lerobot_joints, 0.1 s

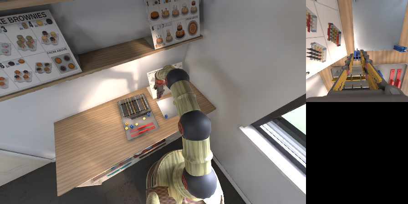R joints -5 47 29 58 0 45 -101, 752 62 940, 0 0 -100, -96 -27 0, 21. Torso joints 386. Base. Camera 54 186 1865, 56 -5 -83, -9 -100 0
{"j1.pos": -4.8, "j2.pos": 47.4, "j3.pos": 28.8, "j4.pos": 58.2, "j5.pos": 0.1, "j6.pos": 45.2, "j7.pos": -101.1, "grip.pos": 16, "t1.pos": 385.7, "forward.pos": 0.0, "left.pos": 0.0, "turn_left.pos": 0.0}

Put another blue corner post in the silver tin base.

{"j1.pos": -4.8, "j2.pos": 47.8, "j3.pos": 28.9, "j4.pos": 58.1, "j5.pos": 0.1, "j6.pos": 44.6, "j7.pos": -101.1, "grip.pos": 9, "t1.pos": 385.7, "forward.pos": 0.0, "left.pos": -0.2, "turn_left.pos": 0.0}
